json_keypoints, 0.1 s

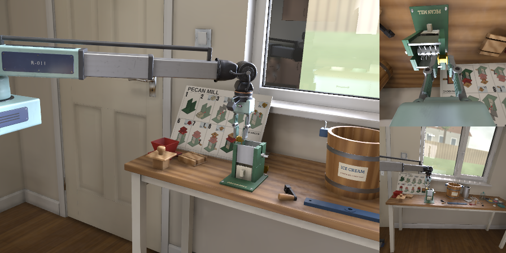R 509 -726 163, 0 0 -100, 9 100 0, 22. Base. Camera -742 -1102 540, 87 41 -26, 43 -90 3
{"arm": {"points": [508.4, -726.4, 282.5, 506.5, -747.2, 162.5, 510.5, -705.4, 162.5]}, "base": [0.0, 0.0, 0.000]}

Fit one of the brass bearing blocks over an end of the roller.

{"arm": {"points": [508.6, -726.4, 278.7, 507.2, -742.3, 158.7, 510.3, -710.2, 158.7]}, "base": [-0.1, 0.0, 0.000]}
